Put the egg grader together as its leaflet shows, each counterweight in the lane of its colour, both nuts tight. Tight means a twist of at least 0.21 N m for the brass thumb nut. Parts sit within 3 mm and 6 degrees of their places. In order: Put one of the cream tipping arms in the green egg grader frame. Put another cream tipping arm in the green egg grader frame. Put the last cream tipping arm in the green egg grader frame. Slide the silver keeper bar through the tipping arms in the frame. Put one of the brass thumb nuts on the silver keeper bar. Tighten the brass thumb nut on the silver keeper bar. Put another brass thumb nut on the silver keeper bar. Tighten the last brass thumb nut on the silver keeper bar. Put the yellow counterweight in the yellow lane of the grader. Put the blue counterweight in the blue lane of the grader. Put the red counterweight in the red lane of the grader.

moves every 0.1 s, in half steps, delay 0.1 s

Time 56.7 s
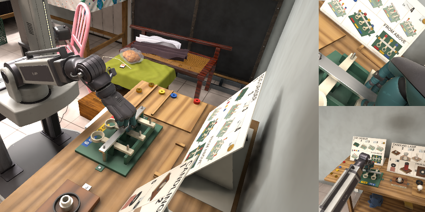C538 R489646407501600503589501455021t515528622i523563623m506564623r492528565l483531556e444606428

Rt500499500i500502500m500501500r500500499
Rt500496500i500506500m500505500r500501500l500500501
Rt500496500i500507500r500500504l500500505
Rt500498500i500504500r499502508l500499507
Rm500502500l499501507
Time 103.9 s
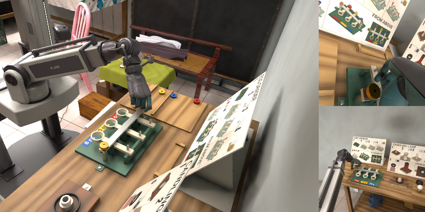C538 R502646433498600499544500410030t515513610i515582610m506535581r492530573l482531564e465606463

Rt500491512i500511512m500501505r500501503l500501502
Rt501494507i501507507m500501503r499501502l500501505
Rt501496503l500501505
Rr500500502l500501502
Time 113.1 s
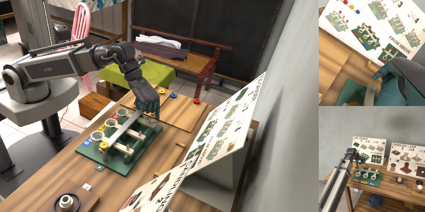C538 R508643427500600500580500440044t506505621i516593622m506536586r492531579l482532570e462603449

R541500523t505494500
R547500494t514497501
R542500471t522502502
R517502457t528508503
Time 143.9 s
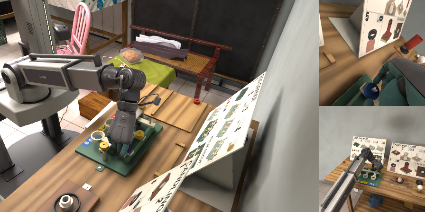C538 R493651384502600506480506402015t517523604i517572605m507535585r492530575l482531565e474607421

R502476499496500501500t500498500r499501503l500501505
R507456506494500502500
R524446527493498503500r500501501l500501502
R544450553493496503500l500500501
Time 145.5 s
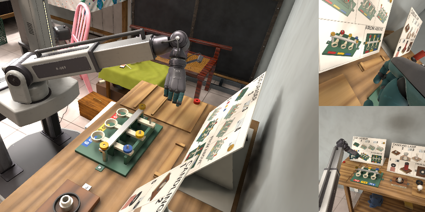C538 R539640442500600499496499400018t517522604i517574605m507536586r492531578l482532570e514597474

R577500592502492499500
R576504591502492499500
R569520583502492499500
R557538570502494499500
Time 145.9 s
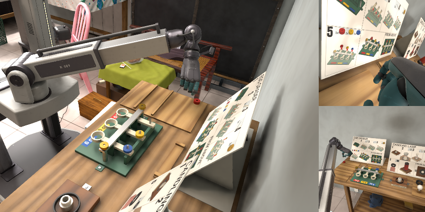C538 R555641462499600499502500400018t517522604i517574605m507536586r492531578l482532570e528598491

R540558549502496499500
R524568529502496499500
R511560511
R503546503
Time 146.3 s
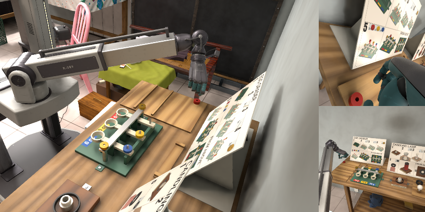C538 R563653471499600500505500400018t517522604i517574605m507536586r492531578l482532570e533609497

R500524500
R499508498
hold
hold
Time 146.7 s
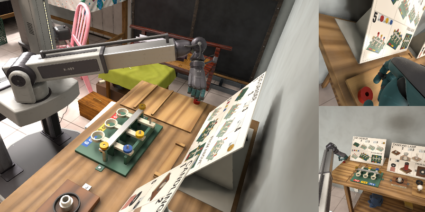C538 R563657472500600500505500400018t517522604i517574605m507536586r492531578l482532570e533612497

R499516498499500498500
R499532498
R499534498
R499526498
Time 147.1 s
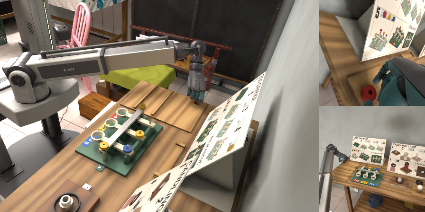C538 R563662471500600500505500400018t517522604i517574605m507536586r492531578l482532570e532616497

R499516498
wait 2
Rt500503499i500497500
Rt500505499i500495500
Rt501505500
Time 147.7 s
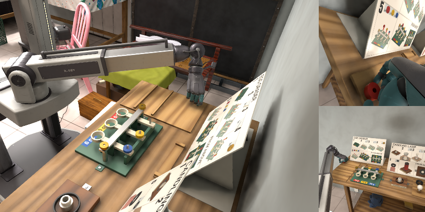C538 R563664471501600500505500400016t517523604i517572605m507536586r492531578l482532570e532618497

Ri501495500
Rt501502500i501496500
Rt500502500i500496500
Rt500499500i500499500
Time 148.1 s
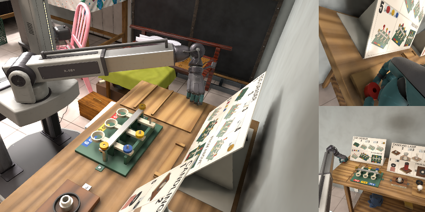C538 R563664471501600500505500400010t517527604i518567605m507536586r492531578l482532570e532618497

Rt499501499i500497499m500499499r500499498l501500499
Rt500504498i501495498m500498496r500499496l501499496
Rt500505498i501494498l502499496
R499486498t501507498i501493498m500498496r500499496l502499496
R499462498m500498496r500499496l501499496
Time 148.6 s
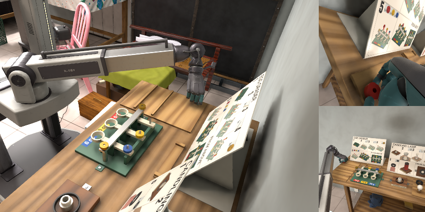C538 R563664472500600500505500400008t517527604i518566605m507534583r492531575l483531566e532617497

R495436493i501493497m500498496r500499496l501499496
R488418485500502500500m500499496r500499496l501499496
R474414472500504500500m500499496r500499496l501500496
R458422454500506500500m500499496r500499496
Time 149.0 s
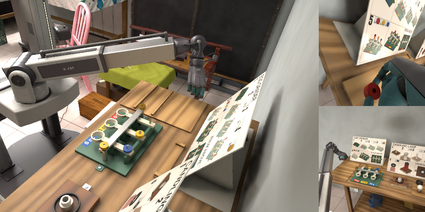C538 R561650470500600500504500400007t518527605i518566605m507532578r492529571l484530561e530604495

R441442437500508500500m500499496r500499496
R427464423501510502500m500500496r500499496l500500498
R417482414501512502500
R414494411500512500500
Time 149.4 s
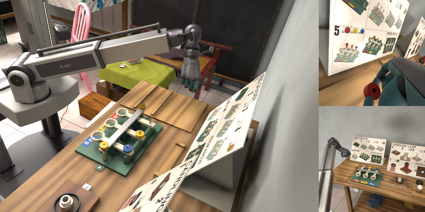C538 R548640456500600500498500400006t518528605i518566605m507532573r492528567l484530558e519597482

R412498412500514500500m500501498r500500497l500501499
R411500410498514501500
R413500409498512501500
R413500409498512501500
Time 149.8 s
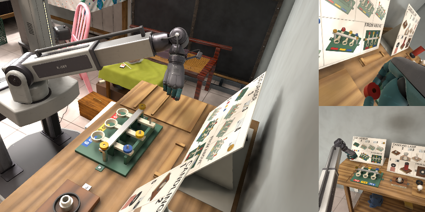C538 R530639438501600500489500401007t518528605i518566605m507533571r492528565l483531556e503597467

R416500412501512502500m500500499r500501498
R420500417501512502500
R438506434498510501500
R462516459498506501500
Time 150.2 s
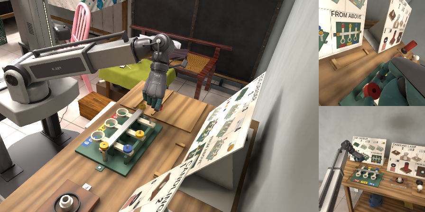C538 R513639421501600501481501402007t518528605i518566605m507533570r492529564l483531556e490598453

R484520481
hold
R499502496
hold
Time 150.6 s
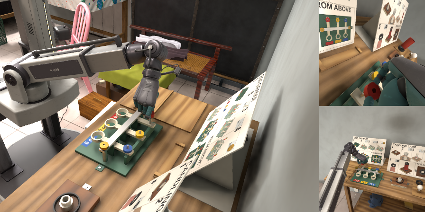C538 R510642417501600500479500402007t518528605i518566605m507533570r492529564l483531556e489600452

hold
R503510497502500499500
R505522496504500499500
R503524497
R501520497
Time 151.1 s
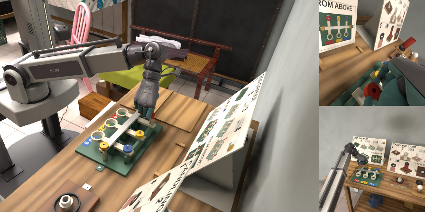C538 R510645417501600501479501402007t518528605i518566605m507533570r492529564l483531556e489603451

R499518498
R499520498
R499522498
R501520497
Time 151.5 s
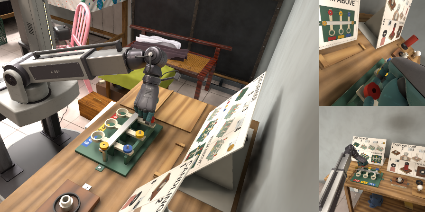C538 R510649417501600501479502402007t518528605i518566605m507533570r492529564l483531556e489607451

R501512497
hold
hold
Rt500505497i501495498
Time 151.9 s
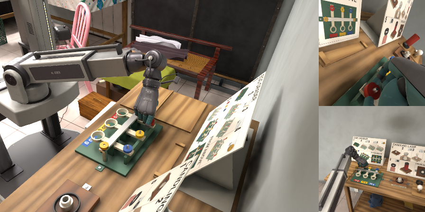C538 R510651417501600501479501402007t518528605i518566605m507533570r492529564l483531556e489608451

Rt500502499i500498499r500500499
Rt500499500i500501500r500499500
Rr499500500
Rt500498500r500501500
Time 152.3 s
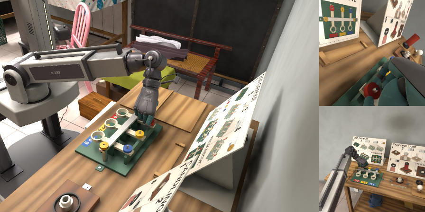C538 R510651417501600501479502402008t518527605i518567605m507533570r492528564l483531556e489608451

Ri500501500r500501500
Rt499496500i499503500
Rt499496500i499504500r500500499
Rt500498500m500500504r500500503l500500502
Rm500502509r500499505l499500508
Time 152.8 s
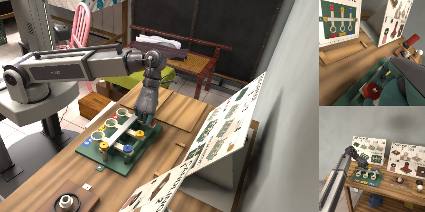C538 R510651417501600501479502402014t517523605i517571605m507533570r492529565l483531556e489608451

Rt500501499r499501510l499500506
Rm499503509l499501509
Rm499502508l500501507
Rm500501503r500502504l500501506
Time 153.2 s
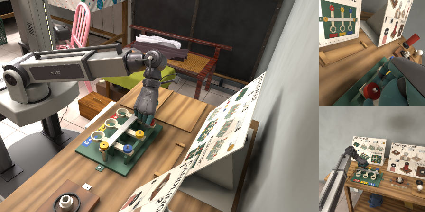C538 R510651417501600501479502402015t517523604i517572605m506535580r492530574l482531565e489608451

Rm500501503
R499496498t500499501i500502500m500501503r500501502l500501502
R499474498t499496502i499505500m500501503l500500502
R495446498t499492503i499508502
